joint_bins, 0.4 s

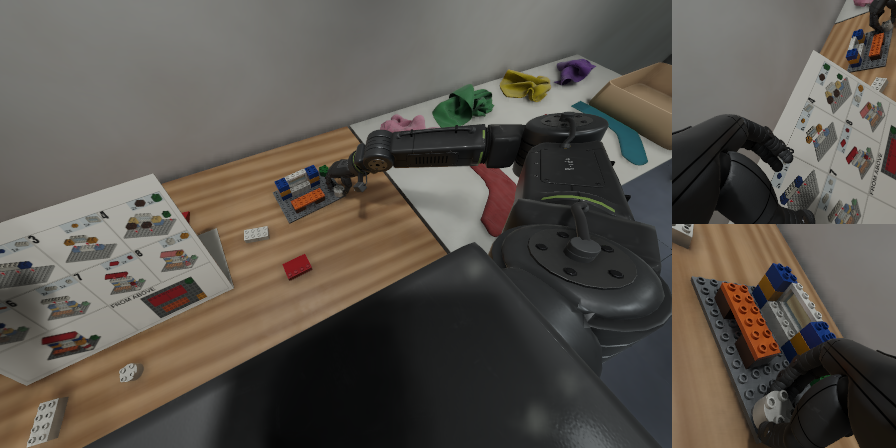R joints 68 66 -92 111 59 -38 22, 491 -228 36, 0 -2 -100, 82 57 -1, 25, tips 14 20 104, 20 57 106, 5 58 105, -9 36 47, -18 35 43. L joints 119 99 -91 118 107 -80 -10, 381 383 317, 0 0 -100, -83 56 0, 44, tips 13 -11 104, 20 -67 105, 5 -68 106, -9 -34 55, -18 -33 50. Torso joints 666. Base. Camera 113 -29 560, 45 -23 -86, -45 -90 0

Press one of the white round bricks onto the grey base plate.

124 126 127 124 124 132 129 30 128 128 128 128 128 128 128 128 128 128 128 128 128 128 128 128 128 128 128 128 128 128 139 128 128 128 128 128 128 128 128 128 128 128 128 128 128 128 128 128 128 128
